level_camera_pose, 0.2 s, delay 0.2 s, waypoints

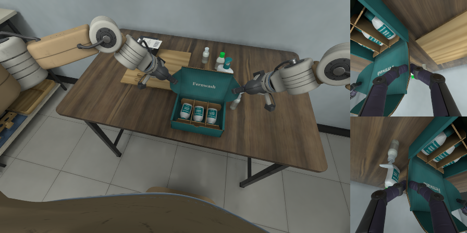R 237 457 413, -23 80 56, -92 1 -39, 0, tips 0 -7 146, 0 7 146. L -11 456 468, 45 79 41, -66 -1 75, 0, tips 0 6 146, 0 -8 145. Base. Head 12 57. Camera 631, 0 84 54, 100 0 0
R559614353477580556408501461000t500500500i500500500 L497614367545579541434499575000t500500500i500500500 B500500500 E500500

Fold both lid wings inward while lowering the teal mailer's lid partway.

R553614352496585553401501490000t500515492i500479489 L502614363527585546415499552000t500484491i500520490 B500500501
